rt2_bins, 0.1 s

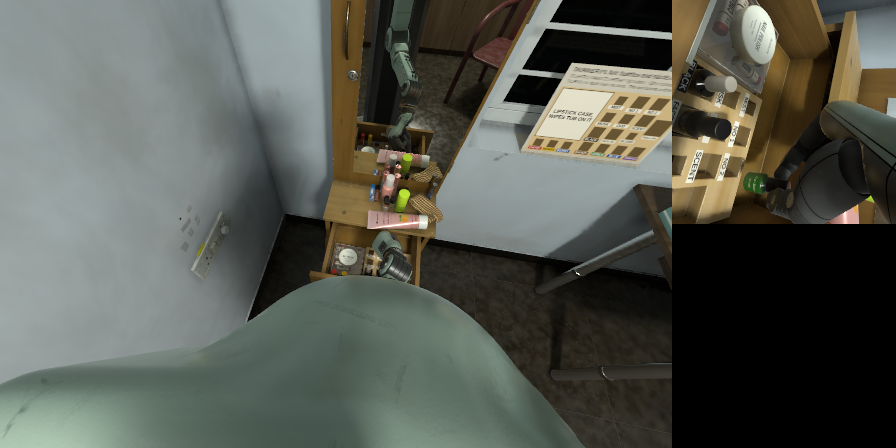R 565 -93 109, 48 -53 -71, 59 79 -19, 3, tips 19 41 149, 22 71 151, 8 54 76, -14 51 68. Base. Camera 95 17 1005, 50 13 -86, 25 -97 0

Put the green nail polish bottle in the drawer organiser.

0 125 128 129 128 129 115 255 128 128 128 128 128 128 128 128 128 128 128 128 128 128 128
